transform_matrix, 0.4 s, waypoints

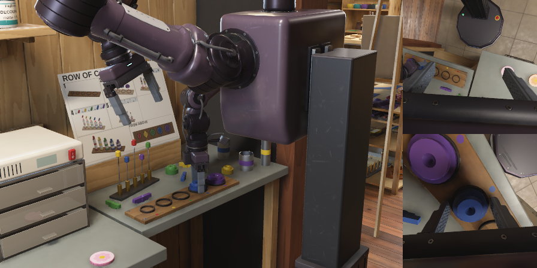R 419 -153 28, -1 -1 -100, -81 58 0, 65. L 297 200 370, -26 -27 -93, -8 96 -26, 110. Base. Camera -532 1008 654, 60 -75 -29, -78 -63 -1
right matrix: -0.583 -0.813 -0.007 0.419 -0.812 0.583 -0.010 -0.153 0.012 0.000 -1.000 0.028; gripper: 0.065
left matrix: -0.964 -0.077 -0.256 0.297 -0.005 0.962 -0.273 0.200 0.268 -0.262 -0.927 0.370; gripper: 0.110
base: 0.000 0.000 0.000

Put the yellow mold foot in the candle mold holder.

right matrix: -0.583 -0.812 -0.007 0.421 -0.812 0.583 -0.010 -0.154 0.013 0.000 -1.000 0.036
left matrix: -0.964 -0.077 -0.256 0.298 -0.005 0.962 -0.272 0.200 0.267 -0.261 -0.928 0.370
